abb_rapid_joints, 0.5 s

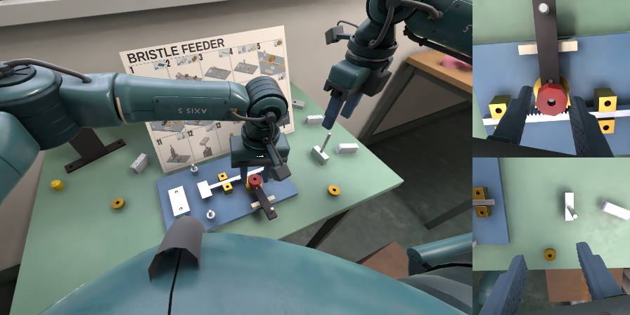R joints 93 66 -79 114 -83 103 26, 398 -299 982, 0 -1 -100, 39 -92 0, 52. L joints 90 -5 -98 88 -90 82 -93, 363 -116 862, 0 0 -100, 11 99 0, 40. Torso joints 336. Base. Head -12 50. Camera 105 -16 1260, 63 -13 -77, -21 -98 0
T_ROB_R: MoveAbsJ [93.2,66.5,-78.8,114.4,-83.0,102.7,25.7], vmax, fine, tool0;
T_ROB_R: g_MoveTo 52.3;
T_ROB_L: MoveAbsJ [90.1,-4.9,-97.6,88.1,-89.9,82.4,-93.4], vmax, fine, tool0;
T_ROB_L: g_MoveTo 39.7;
Set_torso [336.4];
Set_base [0.0,0.0,0.0];
Set_head [-12.1,49.9];

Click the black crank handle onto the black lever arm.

T_ROB_L: MoveAbsJ [93.9,6.9,-94.9,99.5,-87.1,85.1,-85.8], vmax, fine, tool0;
Set_base [-0.2,0.0,0.0];
